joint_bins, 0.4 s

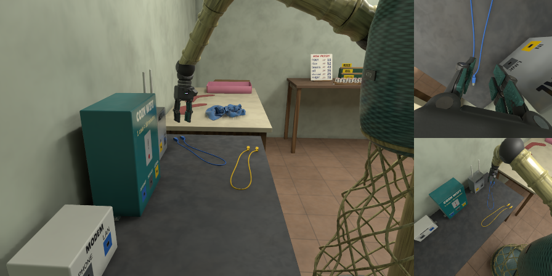R joints 116 -1 -33 89 58 -45 2, 794 -464 141, 8 10 -99, 88 45 12, 40. Torso joints 762. Base. Camera 662 871 502, 1 -95 -33, -100 -1 0

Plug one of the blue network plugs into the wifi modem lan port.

103 119 118 110 123 155 120 92 129 128 128 128
